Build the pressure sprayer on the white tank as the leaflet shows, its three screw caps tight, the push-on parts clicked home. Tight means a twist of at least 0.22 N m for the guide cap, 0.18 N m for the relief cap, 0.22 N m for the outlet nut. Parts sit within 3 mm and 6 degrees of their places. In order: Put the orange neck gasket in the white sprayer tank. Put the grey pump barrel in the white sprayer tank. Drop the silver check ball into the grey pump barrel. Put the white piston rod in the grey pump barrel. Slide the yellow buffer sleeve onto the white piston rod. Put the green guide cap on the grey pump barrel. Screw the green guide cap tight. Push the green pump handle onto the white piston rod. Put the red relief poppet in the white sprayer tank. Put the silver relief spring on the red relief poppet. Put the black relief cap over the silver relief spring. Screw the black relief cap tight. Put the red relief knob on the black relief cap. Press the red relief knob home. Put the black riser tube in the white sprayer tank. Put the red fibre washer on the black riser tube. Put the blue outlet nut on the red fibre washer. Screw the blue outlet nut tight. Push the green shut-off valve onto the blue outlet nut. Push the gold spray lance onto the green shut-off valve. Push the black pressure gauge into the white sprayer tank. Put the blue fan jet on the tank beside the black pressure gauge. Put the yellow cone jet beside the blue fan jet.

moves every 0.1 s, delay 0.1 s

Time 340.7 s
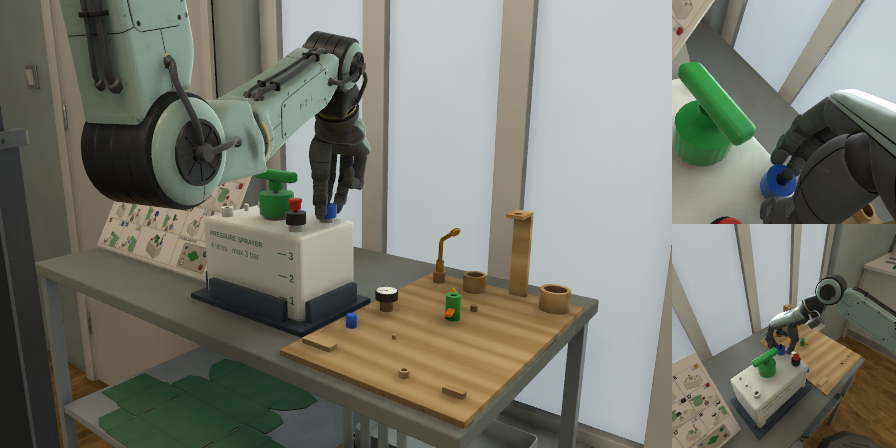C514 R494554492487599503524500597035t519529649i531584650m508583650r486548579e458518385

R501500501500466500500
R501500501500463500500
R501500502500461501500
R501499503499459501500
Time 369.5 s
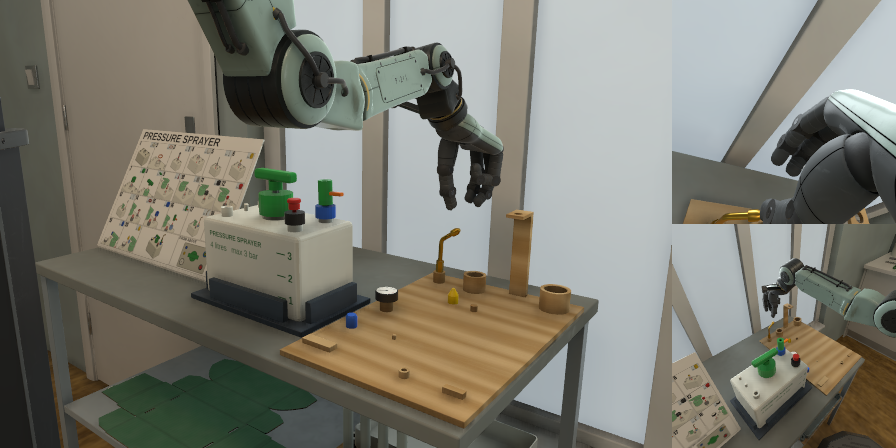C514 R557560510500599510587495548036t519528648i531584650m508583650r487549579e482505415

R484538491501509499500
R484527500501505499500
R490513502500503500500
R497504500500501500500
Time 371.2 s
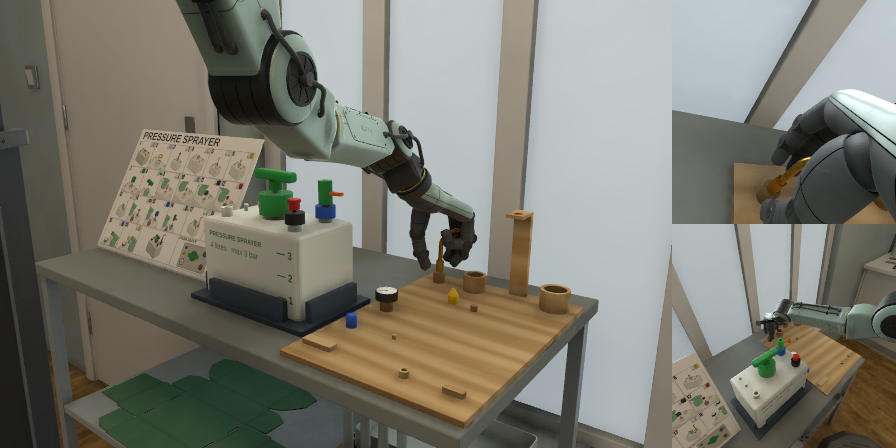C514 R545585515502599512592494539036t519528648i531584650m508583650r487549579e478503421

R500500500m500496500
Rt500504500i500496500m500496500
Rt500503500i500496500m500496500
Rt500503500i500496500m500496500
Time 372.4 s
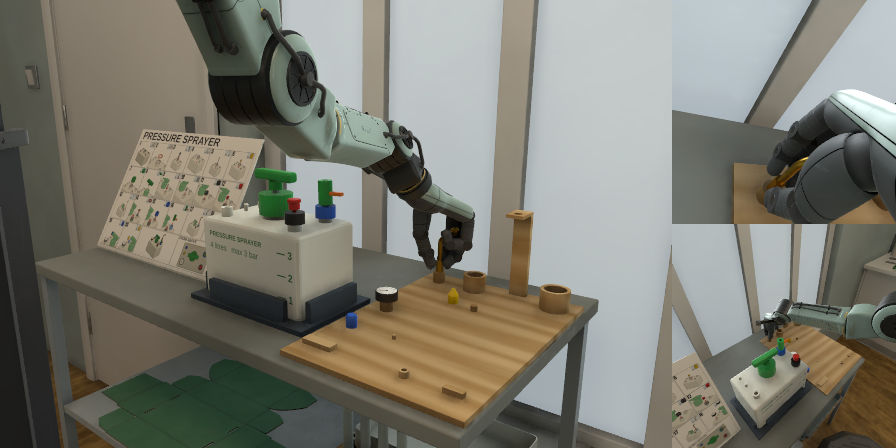C514 R545585515502599512592494539009t520541648i531569650m508568650r487549579e478503421

Rt500504500i500495500m500495500
Rt500499500i500499500m500499499
Rt500503499i499499499m500498498
R499497500t500507497i499498498m499496497r500500496
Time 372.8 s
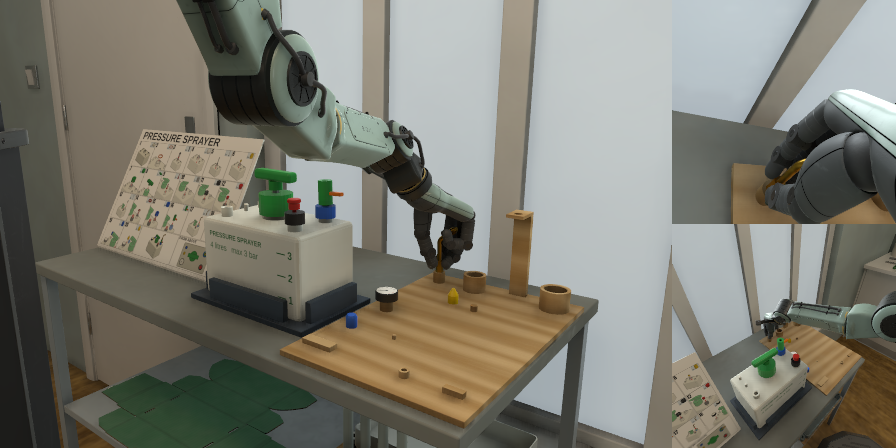C514 R545585515502599512592494539004t520543649i531566650m508565651r487549579e478503421

R500489500t500506498i499498499m500496498
R499481500t500504499m500497499
R496476498r500500497
R491471496i500497499r500500497
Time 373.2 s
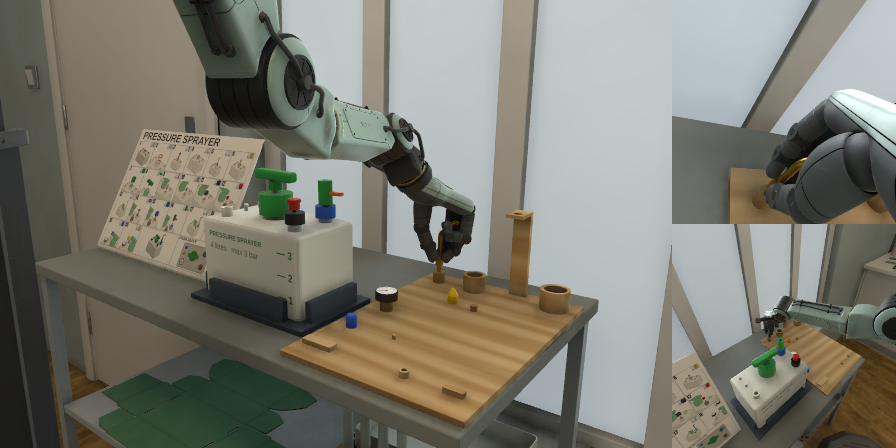C514 R545581515502599512592494539003t520544648i531567650m508564650r487549576e477504419

R485466493499500500500t500505499r500500497
R480461492t500506498i499497499m499496498r500501497
R476457490r500501497
R474455489499501500500i499497499r500501497
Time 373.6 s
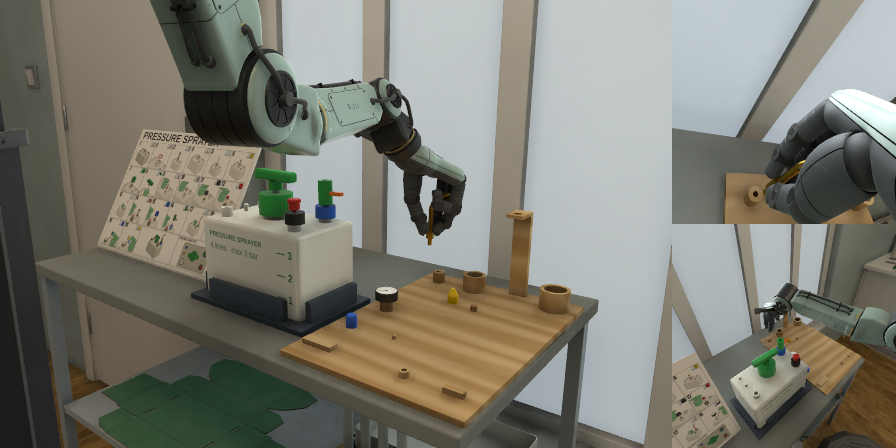C514 R539566512502599512592494539002t520544648i531566650m508564650r487549572e472509413

R474454489m500497499
R472455489r500501498
R469458487499500500500
R464463485
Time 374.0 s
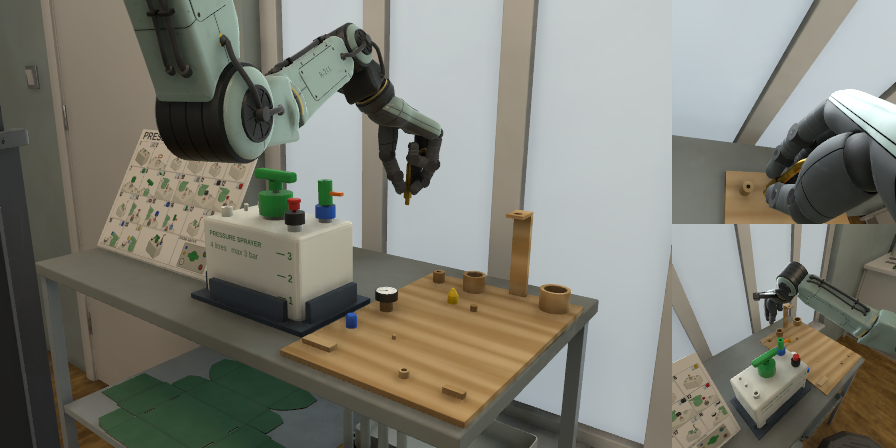C514 R527546507503599512592493538002t520544648i531566650m508564650r486550569e466512408

R458470482
R455477481498501500500
R454486481
R456493482
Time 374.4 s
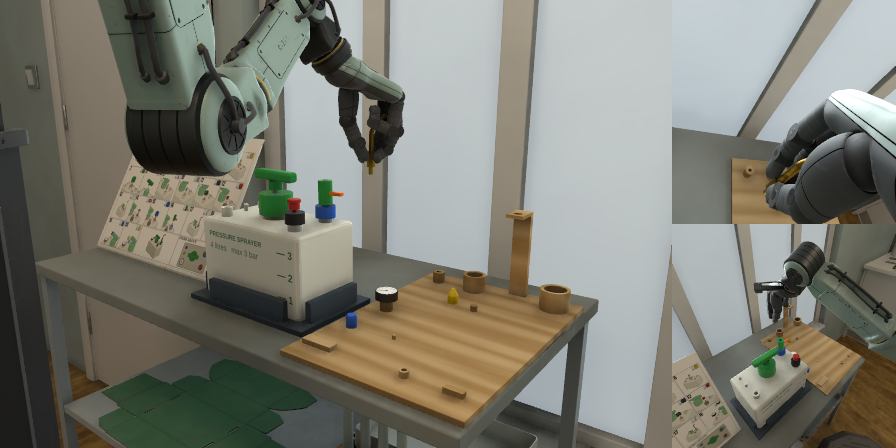C514 R510532500504599511593492537002t520544648i531566650m508564650r486551568e460514403

R465497485
R476499490499501500500
R488501495
Rt500505499m500498499r500501499
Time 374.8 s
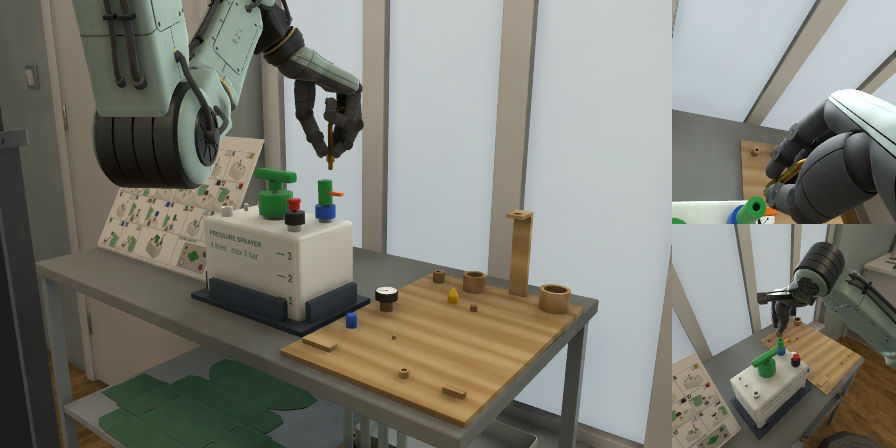C514 R494530493504599510593492536002t520544648i531566650m508564650r486551568e455516397

Rt500503499r500501500
Rr500500502
R500501500499499501500
R499506500498499500500t500504499r500499502
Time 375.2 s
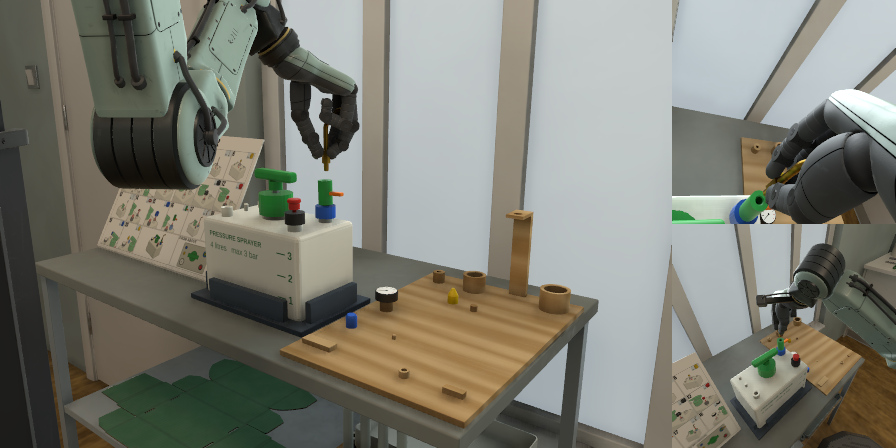C514 R493530493504599510593493536003t520543648i531566650m508564650r487551569e455516397

R499511500498499500500
R499511500498499500500
R500508500
hold
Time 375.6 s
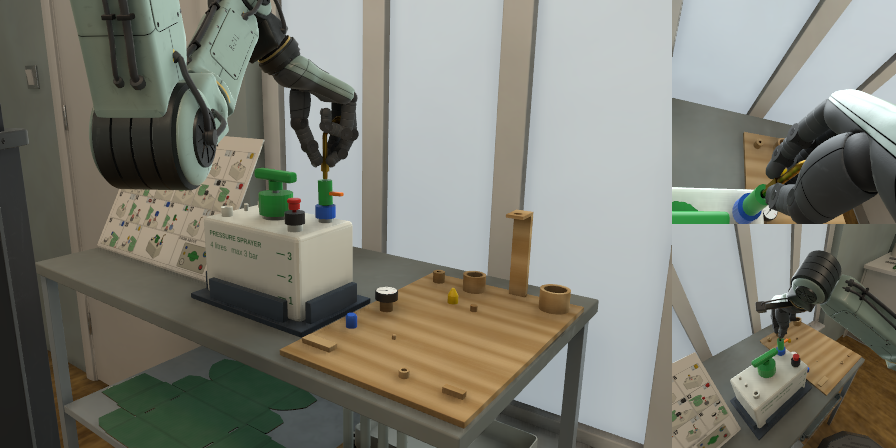C514 R493534493503600507592494538002t520543648i531566650m508564650r487551570e455517396

hold
hold
hold
R500502499
R500505499
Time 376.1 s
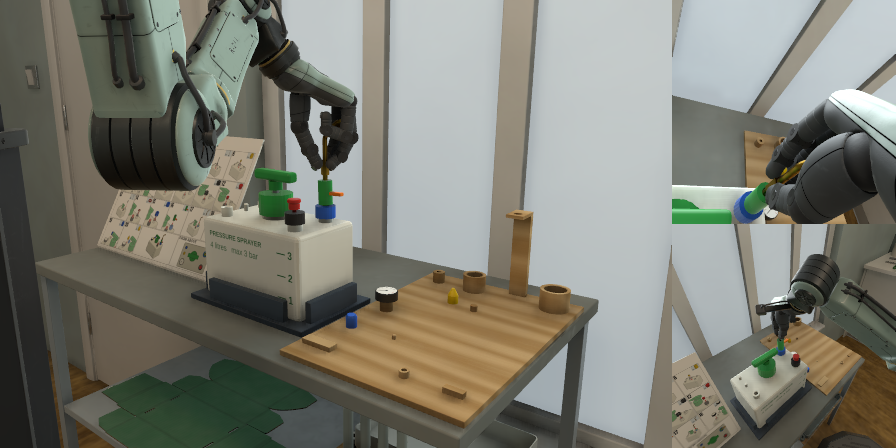C514 R493535493503600507592494538002t520543648i531566650m508564650r487550570e454517396

R500505499
R500504499
Rt499504499m500499500r500500501
hold
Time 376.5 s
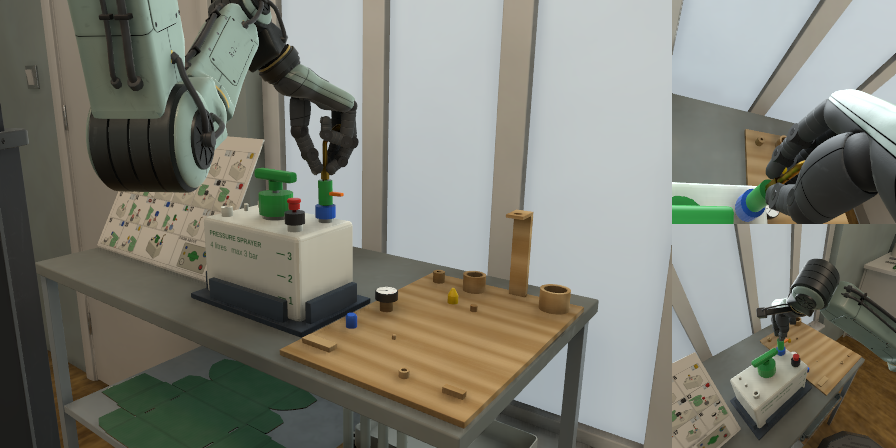C514 R493537492504600507592494538002t520543648i531566650m508564650r487550570e454517395

hold
Rt500509498i499496499m500497499
Rt501515496i499493498m500494497r500500499
R500501500t501516494i498492497m500493496r500500498
Rt501516494i498491496m499492496r500501498
Rt501517494i498490497m499491496r500501498
R500501500t500516495i498491497m499492497
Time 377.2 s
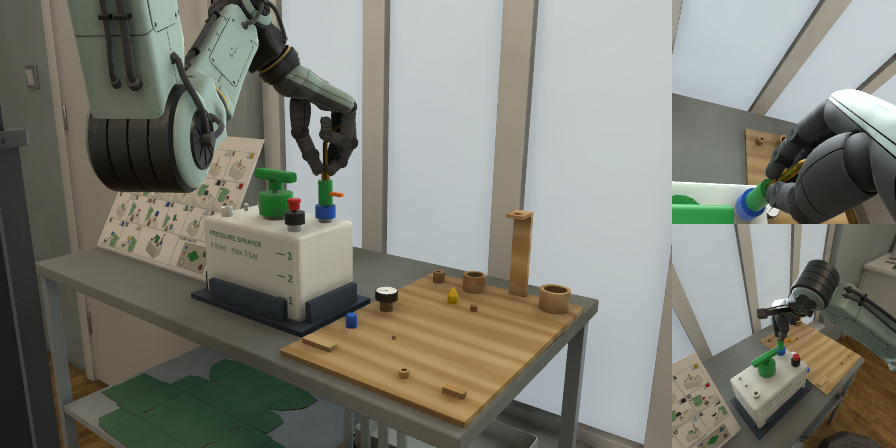C514 R493537492504600507592494538000t520545648i531565650m508563649r486551569e454517395

R500504500t501517494m500492496
R500507500t501520493i498490496m499491496r500500499
R500510500t501522491i497489495m499490495
R500513500t502523491i497488495
R501515500m500490495
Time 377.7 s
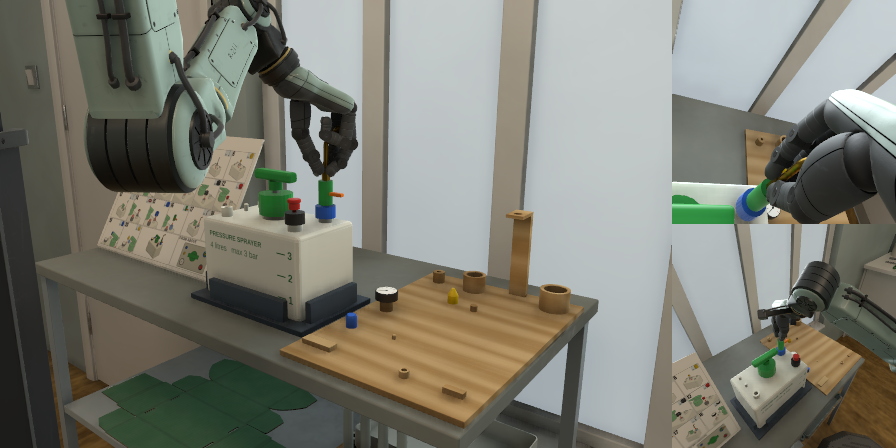C514 R493538492504600507592494538000t520546648i531565650m507562649r486552567e454517394

R501516500m500489494
R500516501
hold
hold
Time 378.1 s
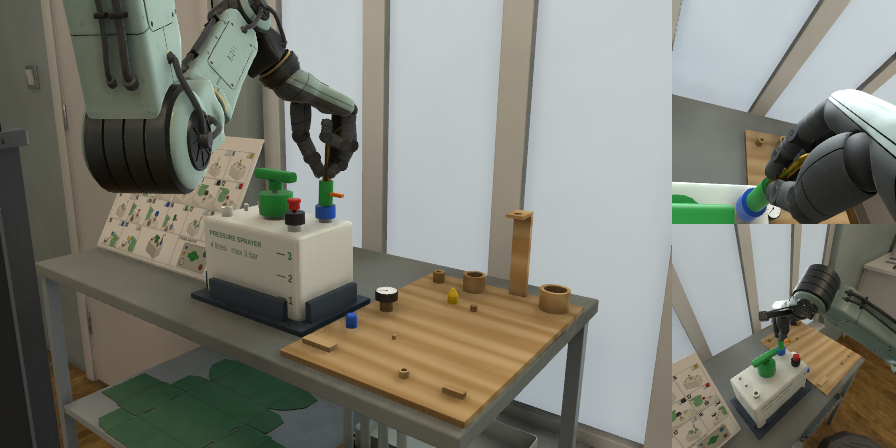C514 R493538492505600508592493538000t521547648i531565650m509562649r486551567e454517394

R499509501499500501500
R499503500
R499500501
R499499501
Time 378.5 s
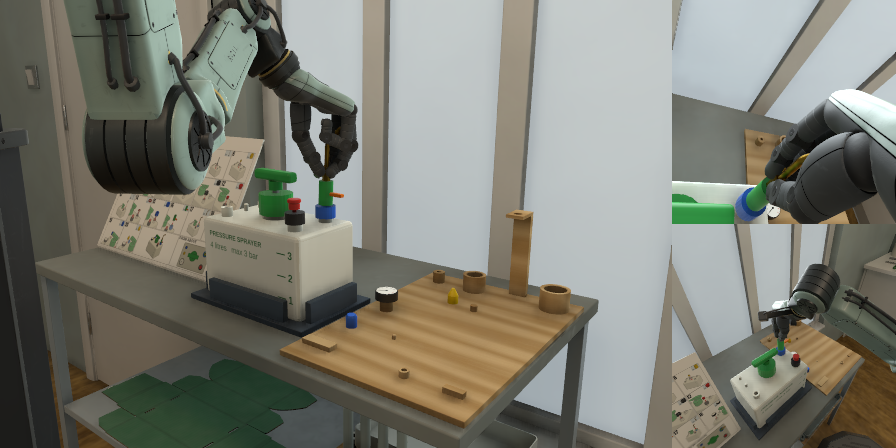C514 R493538492504600507592493538000t521547648i531566650m509562649r486551567e454517394

R499498501
hold
R500499501
hold
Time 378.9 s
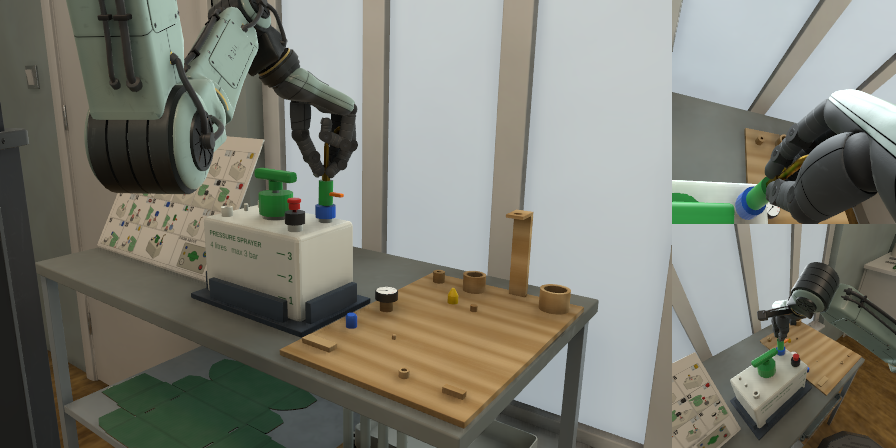C514 R493538492504600507592494538000t521547648i532566650m509563649r486551567e454517394

hold
Rt501519493i497489496
Rt501515495i497491497m498491496
R499498500t500512496i498492497m499493496
R500497500t500508497i498494497m499495497
R500496500
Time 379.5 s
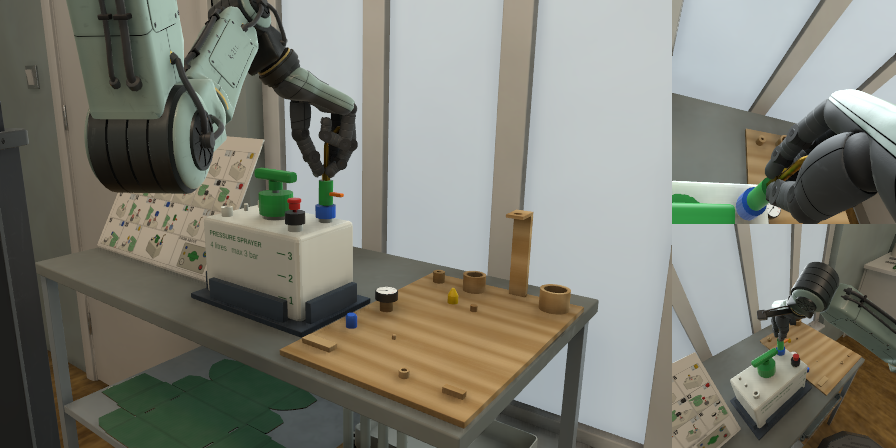C514 R493538492504600507592494538000t520546648i532566650m508562649r486551567e454517394

Ri498494498
R500496499t500508498i498495499m500496499
Rt500507498m500497499
Ri499495498
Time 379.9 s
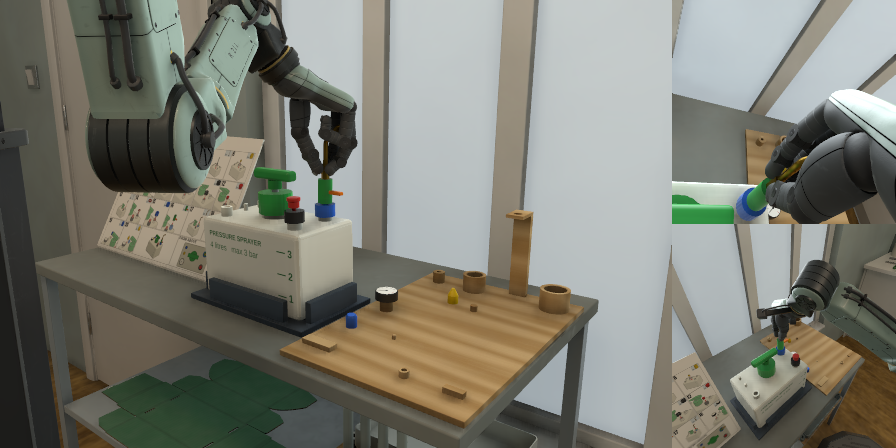C514 R493537492504600507592494538000t520545648i531566650m508562650r486551567e454517395

hold
R501499499i499496498
R500501499
R500502499t500507498
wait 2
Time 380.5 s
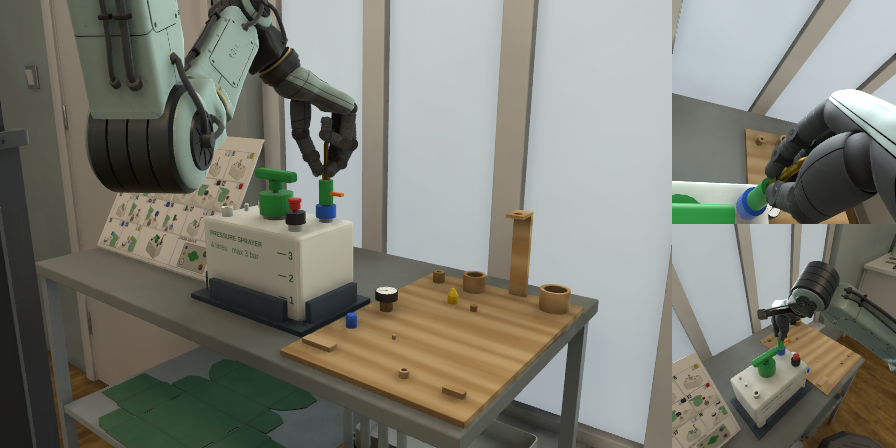C514 R493538492504600507592494538000t520545648i531566650m508562650r486551567e454517394

R499500500
R499500499
Rt500504499i499497499m500498499r500500501
R499500499r500500502
Rr500499502
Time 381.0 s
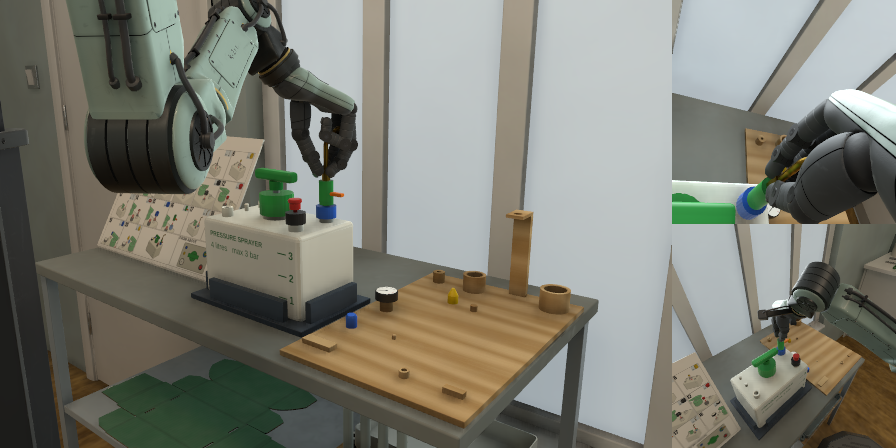C514 R493538492504600507592494538000t520545648i531566650m508562650r486551567e454517394

Rr500499502
Rt500503499i499497499m500498499
Rt500501500i500499500m500499500r500501500
Rt500499500i500501500m500501500r500501499
hold
Rt500499500i500501500m500501500
Rt500499500i500501500m500502500
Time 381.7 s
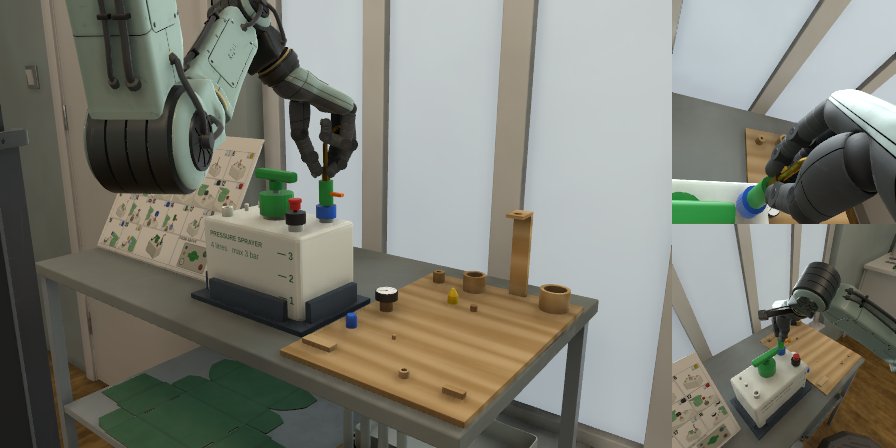C514 R493538492504600507592494538004t520543648i532569650m508564650r486551569e454517394

Rt500497500i500503500m500504500
Rt500493500i499507499m500511500r500499503
Rt500490500i500511499m500517500r500498506
Rt499488500i499511500m500516500r500498508
Rt499490500i500509500
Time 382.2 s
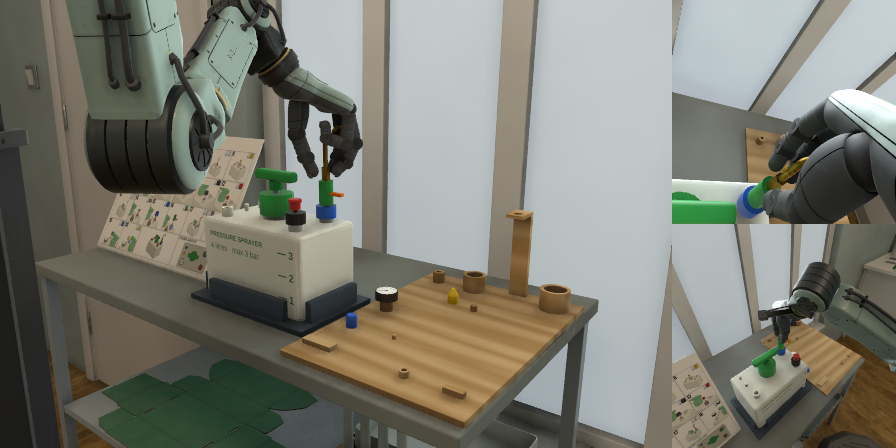C514 R493538492504600507592494538027t520533648i531579650m508580650r487549575e454517394

Rt500494500r500499504
Rt500499500i500502500
Rr500500502
R501498499r500500501
R505491493
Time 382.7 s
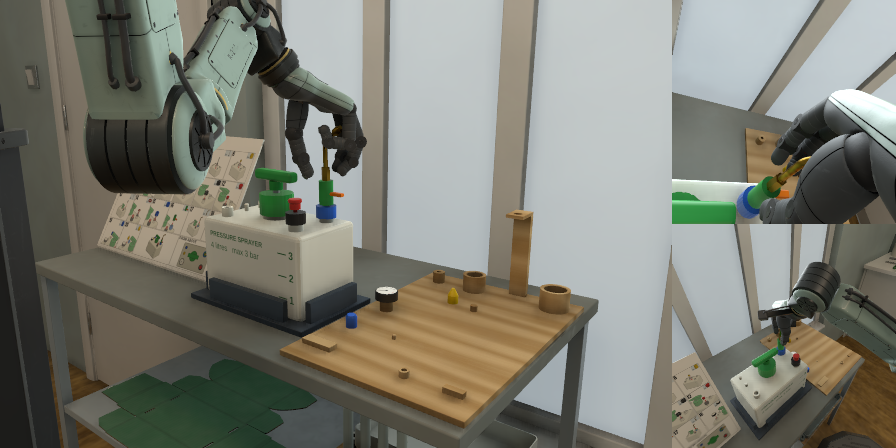C514 R493538492504600507592494538037t520529648i531584650m508584650r487548579e454517394

R511483486
R517474479
R520468475
R517471478
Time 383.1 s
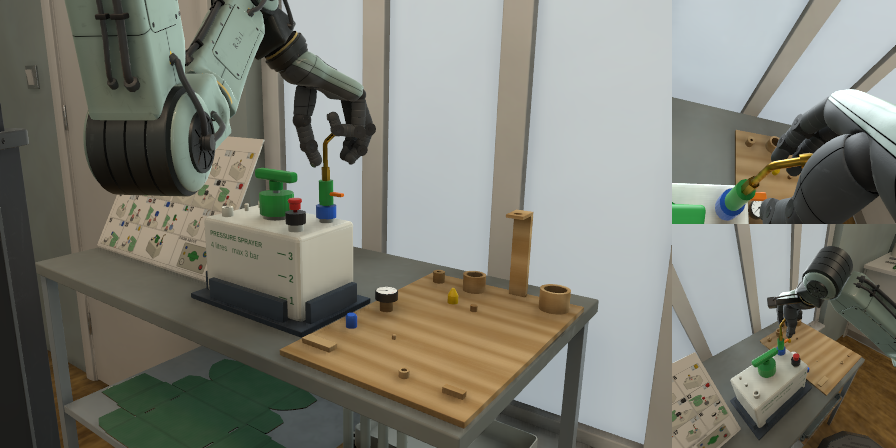C514 R497531486504600507592494538036t520529648i531584650m508584650r487549580e455517393

R513479484
R507489492
R502496498
hold
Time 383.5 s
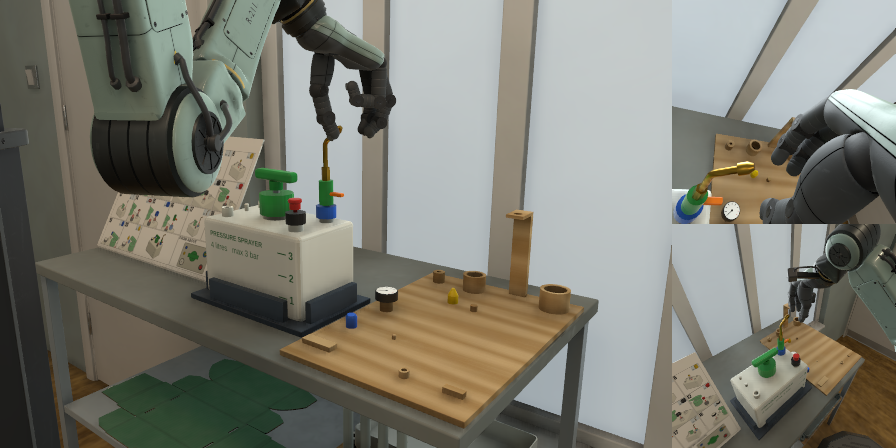C514 R503521479504600507592494538036t520529648i531584650m508584650r487549580e457517393

hold
R501501500500497500500t500497500i500502500m500502500
R504502501500492500500t500494500i500505500m500505500
R510505502499484499500t500494500i500505500m500505500
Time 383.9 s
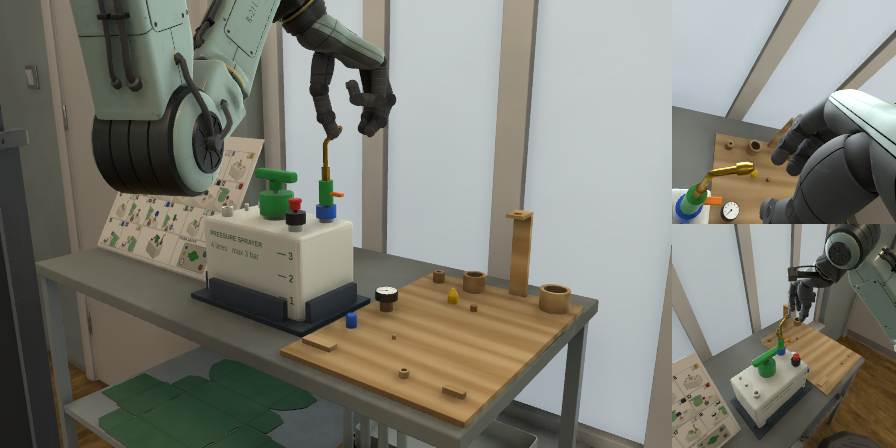C514 R503521479503600507591494541039t519528648i531585650m508585650r487549580e457517392

R516508504499477499500
R518510504499473500500
R519509504499471500500
R519509504499471499500
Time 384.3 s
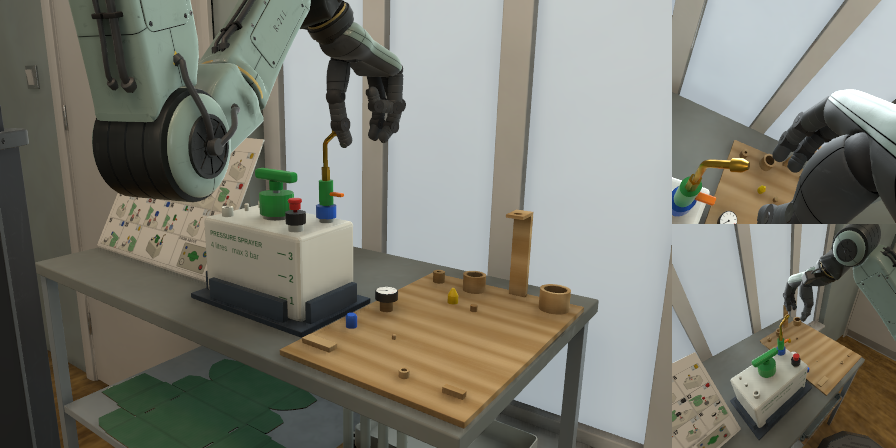C514 R509524481502600506574495567048t519523648i531589650m508589650r487549580e459518389

R519509505500471499500
R518509505500471500500
R518509504499471500500
R518509504499472499500
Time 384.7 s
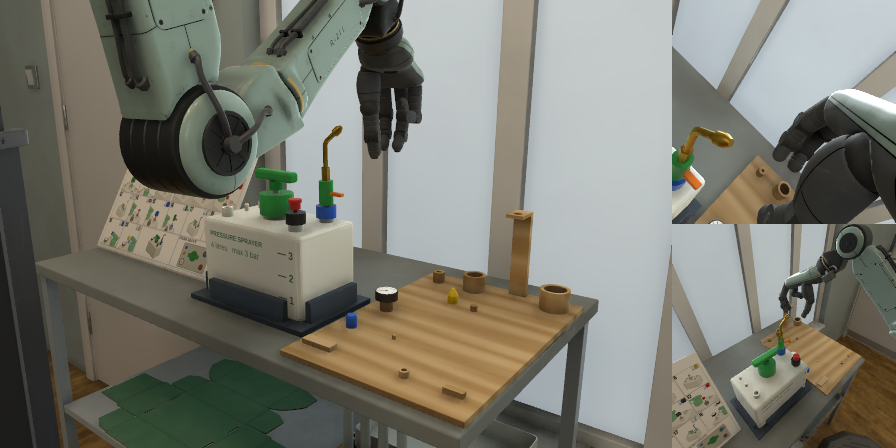C514 R517528483500600505538496592048t519523648i531589650m508589650r487549580e465517391

R519509504500472499500
R518510504499471499500
R517512505499471500500
R514518505499472500500
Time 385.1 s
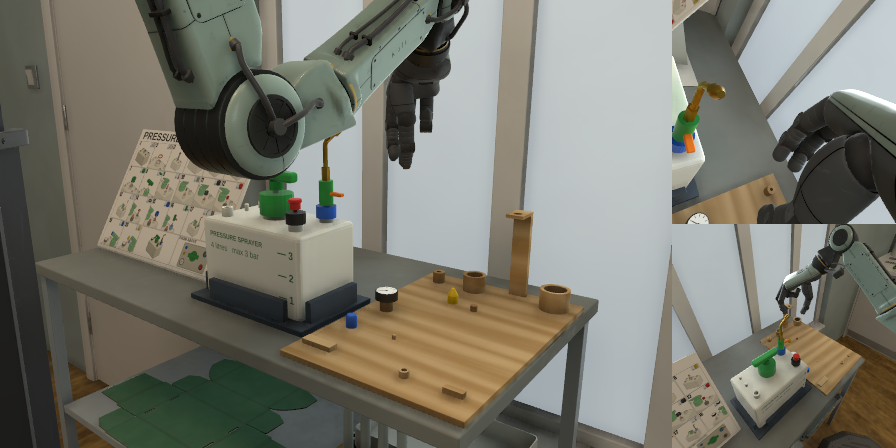C514 R525533484500600503494497600048t519523648i531589650m508590650r487549580e477513398

R509527505499473499500
R500540504499476499500
R492550504499480499500
R486554502500485499500
